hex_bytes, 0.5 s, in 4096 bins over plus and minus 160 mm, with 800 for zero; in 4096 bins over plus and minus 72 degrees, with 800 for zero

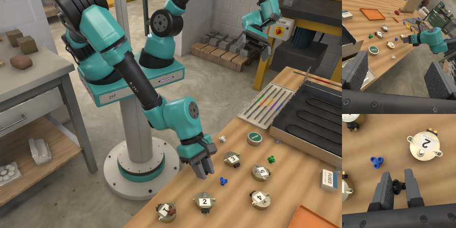R 99 596 449, 36 82 -45, -79 1 -61, 21. L 307 401 848, -18 20 -96, -92 -39 9, 94. Camera 1444, 0 64 77, 100 0 0

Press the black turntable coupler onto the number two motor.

ABC85450E6C17DA99AFFF800800800800800800000
